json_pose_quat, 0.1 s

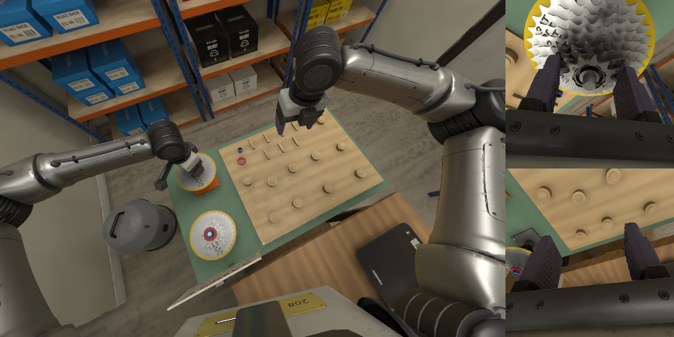R 460 -170 312, 0 0 -100, 3 -100 0, 69. L 466 155 150, 0 0 -100, 71 71 0, 61. Base. Camera 215 -11 686, 35 -7 -93, -19 -98 0
{"right": {"position": [0.460, -0.170, 0.312], "rotation": [0.001, 1.000, 0.016, 0.001], "gripper": 0.069}, "left": {"position": [0.466, 0.155, 0.150], "rotation": [0.001, 0.382, 0.924, -0.002], "gripper": 0.061}, "base": [0.000, 0.000, 0.000]}

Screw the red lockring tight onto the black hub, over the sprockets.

{"left": {"position": [0.466, 0.155, 0.155], "rotation": [0.001, 0.382, 0.924, -0.001]}}
